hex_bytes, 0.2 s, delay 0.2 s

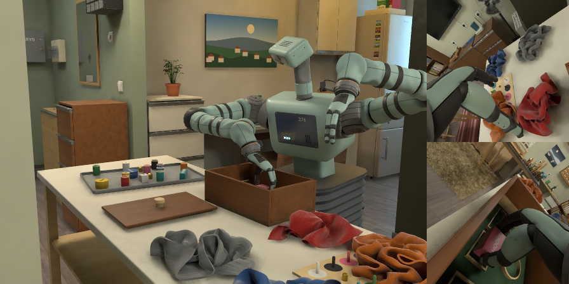R 168 391 1351, 0 100 0, 61 0 -79, 45, tips 13 9 104, 18 66 106, 4 67 106. L 315 179 1100, 0 100 0, 50 0 87, 81, tips 13 10 103, 18 -89 104, 3 -90 105. Base. Camera 442, 0 17 98, 100 0 0

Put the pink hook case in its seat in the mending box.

800800800800800800A06800800800800800800800800800800800800800800800000800800800800800800800800800800800800
